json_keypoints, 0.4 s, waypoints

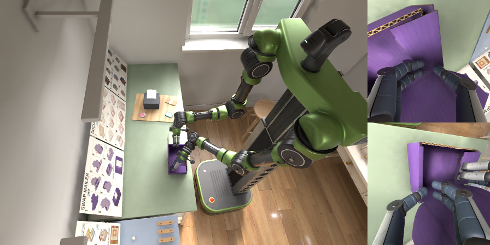R 454 -164 79, 16 53 -83, -4 85 53, 7, tips 0 -9 144, 12 15 147, -12 15 147. L 483 -4 69, 50 26 -83, 43 75 50, 17, tips 0 18 144, 12 -16 139, -12 -17 145. Base. Camera 591 453 1387, -15 -51 -85, -98 18 6
{"right": {"points": [434.8, -227.5, 178.3, 454.9, -175.1, 71.4, 453.7, -152.3, 85.8], "thumb": [0.0, -9.5, 143.8], "index": [11.5, 14.6, 146.9], "middle": [-11.5, 14.6, 146.7]}, "left": {"points": [423.0, -35.4, 167.8, 491.1, 9.6, 77.9, 475.0, -18.4, 59.4], "thumb": [0.0, 17.7, 143.7], "index": [11.5, -16.4, 139.0], "middle": [-11.5, -16.8, 145.2]}, "base": [0.0, 0.0, 0.000]}

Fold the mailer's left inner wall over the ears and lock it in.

{"right": {"points": [433.5, -227.8, 169.3, 452.7, -190.1, 53.0, 450.7, -138.8, 85.1], "thumb": [0.0, -43.7, 149.6], "index": [11.5, 14.2, 146.8], "middle": [-11.5, 14.2, 146.6]}, "left": {"points": [424.9, -39.5, 143.8, 496.4, 23.2, 67.2, 472.7, -2.4, 37.7], "thumb": [0.0, 22.5, 145.8], "index": [11.5, -19.5, 146.0], "middle": [-11.5, -21.6, 147.1]}}
